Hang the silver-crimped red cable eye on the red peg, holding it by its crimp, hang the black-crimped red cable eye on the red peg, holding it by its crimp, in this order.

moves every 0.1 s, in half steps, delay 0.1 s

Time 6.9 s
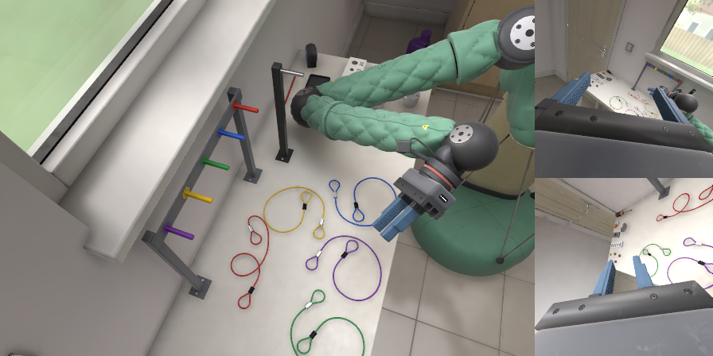C560 R538663311428545447488567574032e516702428 L632614261401507487487487598110e760710255

Le505504509
Re503490506 Le507500509
Re503494506 Le507502509
Re503490506 Le507500509
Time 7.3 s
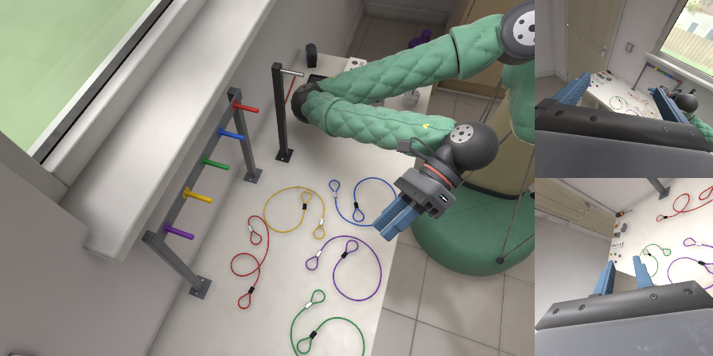C560 R538663311428545447488567574032e516700430 L632615262401507487487487598110e762709256

Re503488508 Le507500511
Re505486509 Le509500513
Re505486511 L504498500e511498513
Re505482511 Le511498515
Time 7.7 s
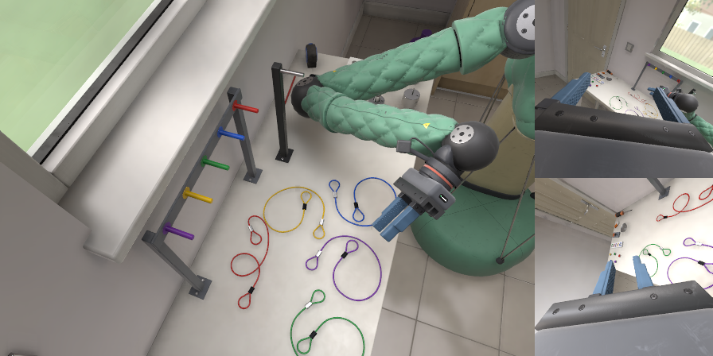C560 R538664311428545447488567574032e516697433 L632614262401507487487487598110e763708258

Re505482513 Le511496515
R502498500e505480513 Le513494515
Re507478513 Le512494517
Re507476513 Le512492519
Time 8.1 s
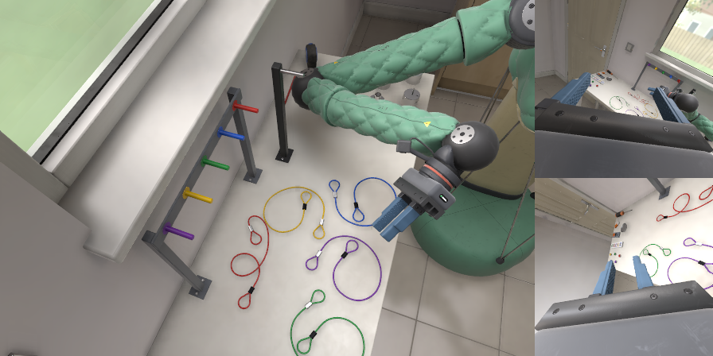C560 R538664311428545447488567573032e517690437 L632615261401507487487487598110e767706261

Re507476513 Le514492520
Re507476513 Le514490520
Re507474511 Le514490522
Re507472511 Le516488522
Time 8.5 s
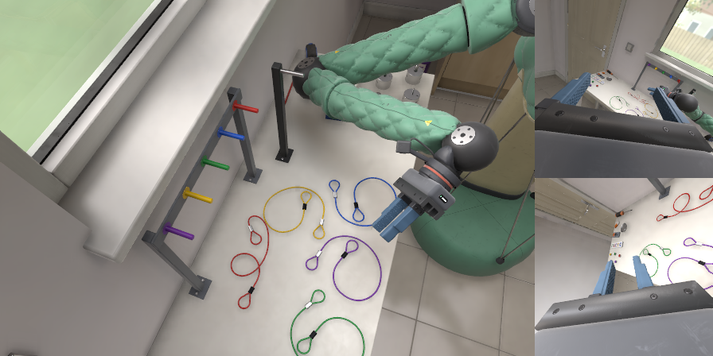C560 R538664311428545447488567573032e518684441 L632615261401507487487487598110e770704265

Re507472511 Le516488522
Re507474511 Le516486522
Re507474509 Le516486522
Re507472509 Le516484522
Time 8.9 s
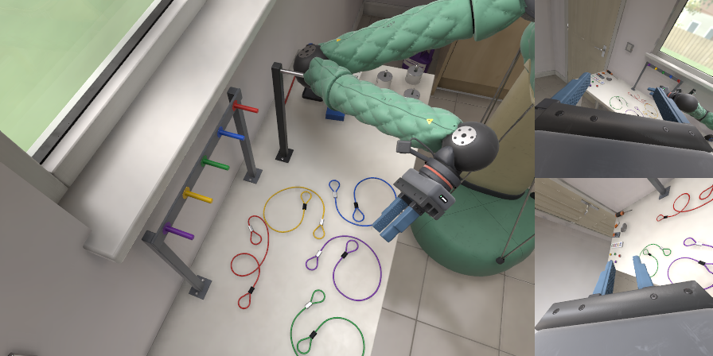C560 R538664311428545447488567573032e519679444 L632615262401507487487487598110e773701269

Re507474509 Le514486522
Re507476507 Le514484522
Re507474507 Le514482522
Re507474507 Le514482522
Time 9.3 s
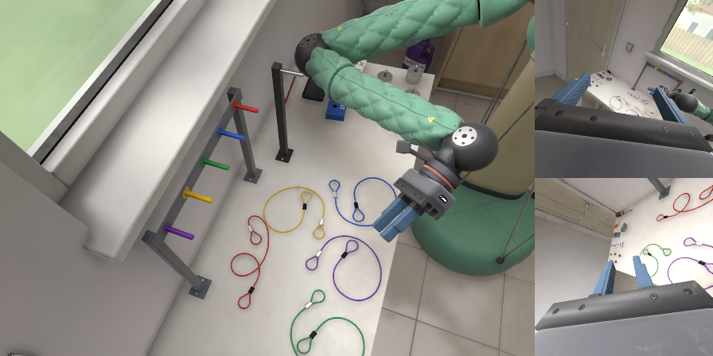C560 R538664310428545447488567573032e521672447 L632615262401507487487487598110e777698273

Re508474505 Le514482522
Re508476505 Le514480522
Re508476503 Le514478522
Re510474503 Le514478522
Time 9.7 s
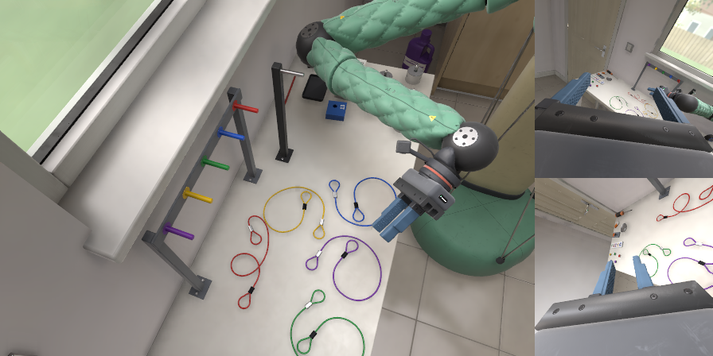C560 R538664311428545447488567574032e522663450 L632615261401507487487487598110e782692279

Re510474503 Le514478522
Re508474503 Le514476522
Re510474501 Le514474520
Re510474501 Le514472520
